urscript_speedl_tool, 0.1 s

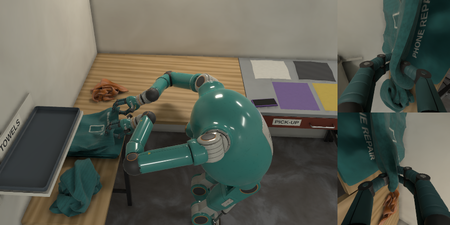R -287 1146 1425, -88 48 3, -48 -88 2, 3, tips 0 -10 147, 12 10 147, -12 10 147. L -301 1147 1240, -89 46 4, 46 89 -2, 2, tips 0 12 146, 12 -8 148, -12 -7 147. Base. Camera 2074, 0 63 78, 100 0 0

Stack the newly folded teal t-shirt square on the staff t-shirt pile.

speedl(in_tool([0.000, 0.000, 0.000, 0.00, 0.00, 0.00]), a=5) # right
rq_move(255) # right
set_thumb([0.000, 0.000, 0.000]) # right
set_index([0.000, 0.000, 0.000]) # right
set_middle([0.000, 0.000, 0.000]) # right
speedl(in_tool([0.000, 0.000, 0.000, 0.00, 0.00, 0.00]), a=5) # left
rq_move(255) # left
set_thumb([0.000, 0.000, 0.000]) # left
set_index([0.000, 0.000, 0.000]) # left
set_middle([0.000, 0.000, 0.000]) # left
set_base([0.000, 0.000, 0.00])
